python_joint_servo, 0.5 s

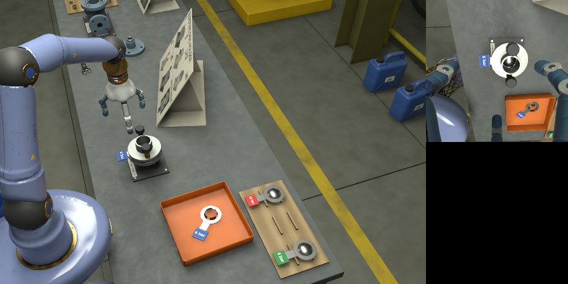R joints -67 20 -24 102 9 60 71, 355 324 246, 1 0 -100, 86 -51 0, 119, tips 0 -68 147, 59 33 147, -59 34 147. Torso joints 562. Base. Camera 284 -742 1222, 22 65 -73, 95 -32 0
arm.servo_j([-1.172, 0.342, -0.412, 1.787, 0.154, 1.039, 1.239])
arm.gripper.move(0.119)
arm.move_thumb(0.000, -0.068, 0.147)
arm.move_index(0.059, 0.033, 0.147)
arm.move_middle(-0.059, 0.034, 0.147)
torso.move(0.562)
base.move(0.000, 0.000, 0.000)

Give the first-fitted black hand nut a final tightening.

arm.servo_j([-1.153, 0.299, -0.383, 1.800, 0.124, 1.074, 1.086])
arm.gripper.move(0.120)
arm.move_index(0.059, 0.034, 0.147)
